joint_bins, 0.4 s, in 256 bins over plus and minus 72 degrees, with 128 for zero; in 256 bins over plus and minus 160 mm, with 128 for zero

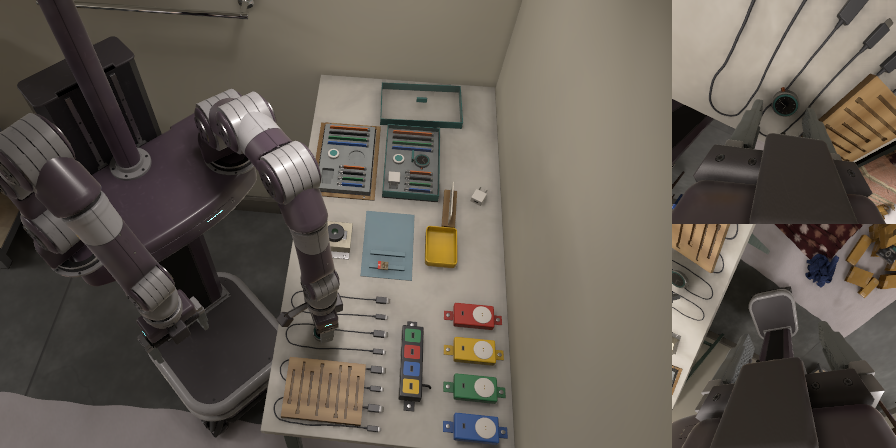R joints -10 -2 36 118 1 29 10, 320 -135 1053, 0 0 -100, 0 -100 0, 94. L joints -8 51 19 99 -1 11 77, 419 141 865, -1 0 -100, 93 -38 -1, 58. Torso joints 800. Base. Camera 853 -194 2146, -41 36 -84, 66 75 0

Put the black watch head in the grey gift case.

128 128 128 128 128 128 128 255 128 129 128 127 128 127 128 158 128 128 128 128
